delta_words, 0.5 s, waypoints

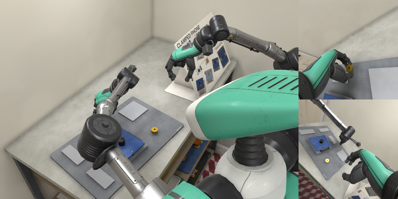R 105 544 780, -1 100 0, -96 -1 29, 34, tips 15 22 124, 24 71 125, 6 72 125, -10 41 66, -21 39 60. L -178 732 811, -1 100 0, 96 1 -27, 21, tips 15 -29 124, 24 -66 125, 6 -65 125, -10 -40 60, -21 -40 55. Base. Camera 795, -1 64 77, 100 1 0

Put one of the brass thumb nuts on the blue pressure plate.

R right 0 close 1t500499500l500500500 L right 15 up 42 near 68 ccw 46 close 15t501491498i500504499m500506498r500499496l500500497
